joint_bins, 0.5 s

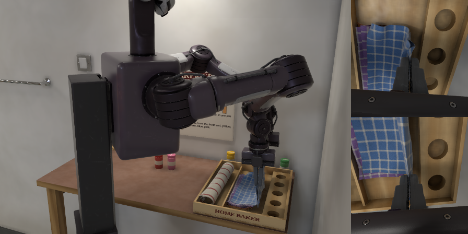R joints 102 9 -121 93 -62 7 125, 462 -25 110, 4 -4 -100, 76 -65 6, 2. L joints 99 17 -126 71 -58 18 17, 589 123 111, 4 -4 -100, 76 -65 6, 2. Torso joints 830. Base. Camera -194 -948 672, 33 90 -28, 94 -35 0

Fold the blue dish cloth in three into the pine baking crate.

122 108 125 131 121 106 151 7 125 159 131 164 151 98 131 7 128 128 128 128
